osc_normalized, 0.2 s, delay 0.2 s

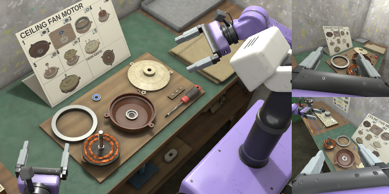R 385 -193 1185, 53 69 -50, 84 -49 22, 94. L 478 261 1074, 67 -74 -6, -74 -67 -4, 94. Base. Camera -27 532 1924, 39 -53 -75, -74 -66 8

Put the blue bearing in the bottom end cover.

[0.000, 0.000, 0.000, 0.000, 0.000, 0.000, -1.00, 0.250, -0.039, -0.012, 0.059, 0.064, 0.185, -1.00, 0.000, 0.000, 0.000]
